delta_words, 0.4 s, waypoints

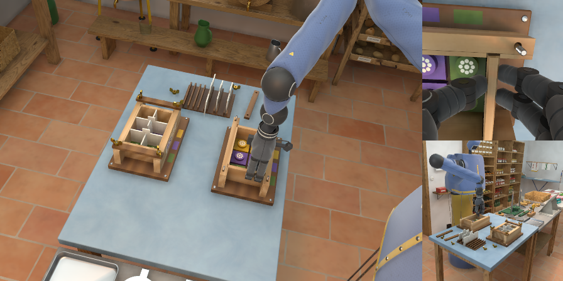R 232 1033 784, -4 100 -3, -21 -4 -98, 7, tips 0 -16 176, 15 13 178, -15 13 178. Base. Camera 1108, 7 75 66, 100 -9 0

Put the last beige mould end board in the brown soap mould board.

R right 1 down 2 tipaway 0 close 7t500514494i500490496m500489495 B500501500
